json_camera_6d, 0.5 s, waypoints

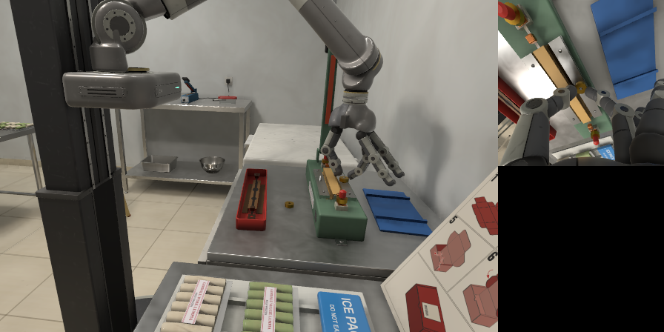R 257 10 821, -3 95 31, 80 21 -56, 13, tips 0 -19 176, 30 125 157, 0 17 178, -30 118 163. Base. Camera 366, 3 -95 -32
{"arm": {"position": [0.257, 0.010, 0.821], "rotation": [0.593, -0.236, 0.770, 0.805, 0.207, -0.557], "gripper": 0.013, "thumb": [0.000, -0.019, 0.176], "index": [0.030, 0.125, 0.157], "middle": [0.000, 0.017, 0.178], "ring": [-0.030, 0.118, 0.163]}, "base": [0.000, 0.000, 0.000]}

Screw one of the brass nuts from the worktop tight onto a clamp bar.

{"arm": {"position": [0.257, 0.019, 0.823], "rotation": [0.556, -0.244, 0.794, 0.831, 0.195, -0.522], "gripper": 0.017, "thumb": [0.000, -0.022, 0.176], "index": [0.030, 0.124, 0.157], "middle": [0.000, 0.020, 0.178], "ring": [-0.030, 0.125, 0.157]}, "base": [0.000, 0.000, 0.000]}
